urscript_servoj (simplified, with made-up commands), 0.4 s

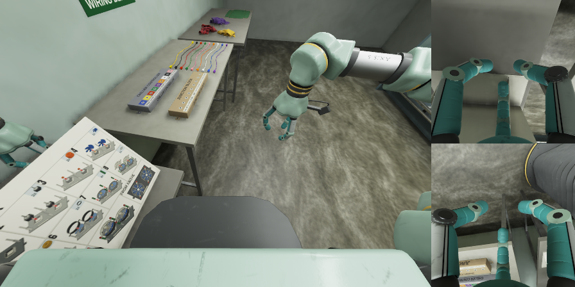R joints 106 46 -100 111 -113 107 83, 462 -223 208, 0 0 -100, -59 81 0, 50, tips 0 -33 147, 29 17 147, -29 16 147. L joints 103 89 -98 96 -128 116 -9, 362 578 169, 0 0 -100, 93 37 0, 35, tips 0 26 146, 22 -13 147, -22 -13 146. Torso joints 475. Base. Head 0 52. Camera 104 1 584, 62 0 -79, 0 -100 0
right: servoj([1.8491, 0.8081, -1.7369, 1.9370, -1.9734, 1.8615, 1.4552])
right: rq_move(165)
right: set_thumb([0.000, -0.033, 0.147])
right: set_index([0.029, 0.017, 0.147])
right: set_middle([-0.029, 0.016, 0.147])
left: servoj([1.8025, 1.5531, -1.7181, 1.6785, -2.2359, 2.0229, -0.1644])
left: rq_move(191)
left: set_thumb([0.000, 0.026, 0.146])
left: set_index([0.022, -0.013, 0.147])
left: set_middle([-0.022, -0.013, 0.146])
set_torso([0.475])
set_base([0.000, 0.000, 0.0000])
set_head([0.0008, 0.9017])

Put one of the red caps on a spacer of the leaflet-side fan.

right: servoj([1.8509, 0.8085, -1.7355, 1.9438, -1.9740, 1.8629, 1.4611])
right: set_thumb([0.000, -0.034, 0.147])
right: set_middle([-0.028, 0.016, 0.147])
left: servoj([1.8037, 1.5586, -1.7172, 1.6816, -2.2361, 2.0224, -0.1664])
left: set_thumb([0.000, 0.025, 0.146])
set_base([0.047, -0.007, -0.0427])
